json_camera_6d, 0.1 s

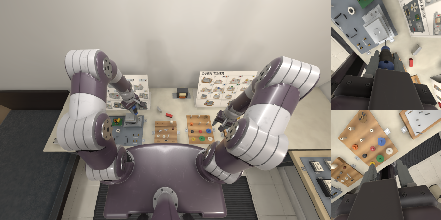R 327 95 747, 0 48 88, 89 40 -22, 52. L -201 -3 793, 0 49 87, 64 -67 37, 32. Base. Camera 907, 0 -48 -87
{"right": {"position": [0.327, 0.095, 0.747], "rotation": [0.460, -0.779, 0.426, 0.888, 0.402, -0.223], "gripper": 0.052}, "left": {"position": [-0.201, -0.003, 0.793], "rotation": [-0.770, -0.555, 0.315, 0.639, -0.672, 0.375], "gripper": 0.032}, "base": [0.000, 0.000, 0.000]}

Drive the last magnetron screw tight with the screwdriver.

{"right": {"position": [0.327, 0.095, 0.747], "rotation": [0.460, -0.779, 0.426, 0.888, 0.402, -0.224], "gripper": 0.052}, "left": {"position": [-0.202, -0.002, 0.792], "rotation": [-0.981, -0.171, 0.093, 0.195, -0.855, 0.481], "gripper": 0.000}, "base": [0.000, 0.000, 0.000]}
